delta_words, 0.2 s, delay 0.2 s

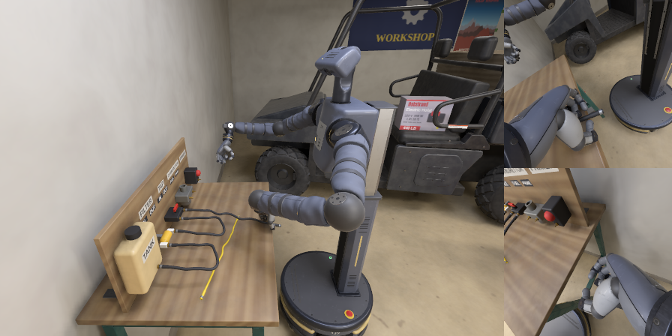R -150 580 1263, 45 64 -62, -88 42 -21, 10, tips 17 29 107, 17 65 108, 7 44 74, -10 40 66, -21 39 60. L 71 654 798, 19 98 -2, -8 0 -100, 11, tips 18 -29 106, 17 -66 108, 6 -43 74, -10 -40 66, -22 -39 59. Base. Camera 655, -1 44 90, 100 2 0

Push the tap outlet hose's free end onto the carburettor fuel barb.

R right 0 open 1t500500500i500501500m500500500r500500499l500500499 L right 1 down 9 tipaway 0 close 8t500495500i501508500m500499500r500500499l500500500 B500500500
